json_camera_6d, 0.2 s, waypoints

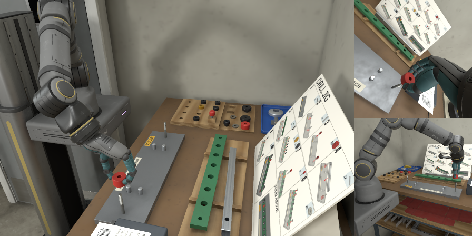R -128 131 624, 4 88 48, 96 11 -28, 25, tips 13 18 104, 20 56 105, 6 56 105. Base. Camera 534, -4 -88 -48
{"arm": {"position": [-0.128, 0.131, 0.624], "rotation": [0.294, -0.466, 0.834, 0.955, 0.110, -0.275], "gripper": 0.025, "thumb": [0.013, 0.018, 0.104], "index": [0.020, 0.056, 0.105], "middle": [0.006, 0.056, 0.105]}, "base": [0.000, 0.000, 0.000]}

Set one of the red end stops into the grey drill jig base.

{"arm": {"position": [-0.132, 0.151, 0.628], "rotation": [0.295, -0.462, 0.836, 0.955, 0.111, -0.276], "gripper": 0.010, "thumb": [0.014, 0.031, 0.102], "index": [0.020, 0.050, 0.103], "middle": [0.005, 0.050, 0.103]}, "base": [0.000, 0.000, 0.000]}
